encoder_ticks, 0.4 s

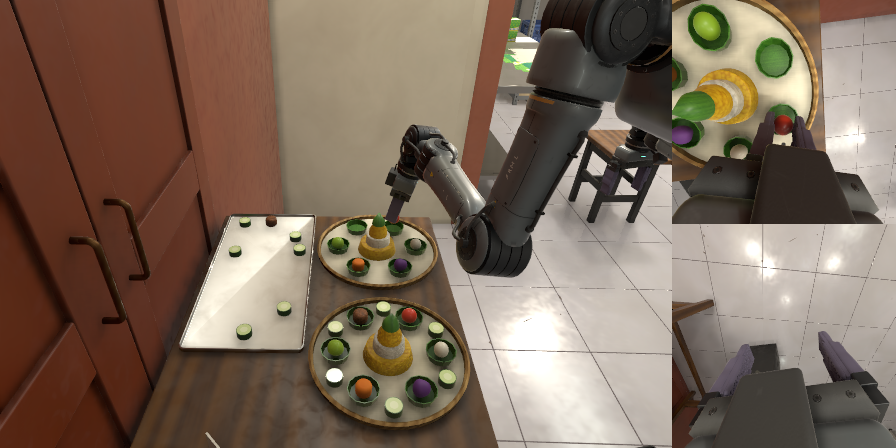R joints 0 0 16 100 -1 -100 -14, 418 -348 851, 0 0 -100, 0 -100 0, 94. L joints -7 14 -3 107 7 -93 56, 420 342 864, 13 21 -97, 85 -53 0, 28. Torso joints 524. Base. Camera -469 709 1462, 81 -20 -55, -24 -97 0
2047,2045,2226,3186,2031,911,1887,94,1973,2203,2015,3266,2123,989,2691,28,524,0,0,2048

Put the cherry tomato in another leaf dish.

2047,2045,2226,3187,2031,911,1887,94,1971,2201,2012,3247,2125,1009,2692,27,524,0,0,2048
